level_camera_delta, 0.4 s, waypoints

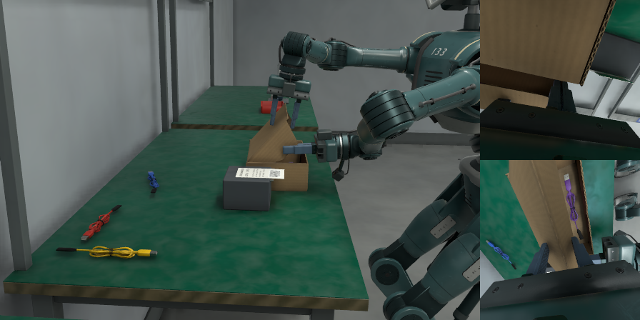R 117 278 1373, -15 99 2, 98 15 -11, 44. L 123 331 1283, -100 6 5, -5 1 -100, 2. Base. Camera 441, 0 27 96, 100 0 0

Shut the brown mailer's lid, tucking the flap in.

R502503500500500500498 L501500501501501500498
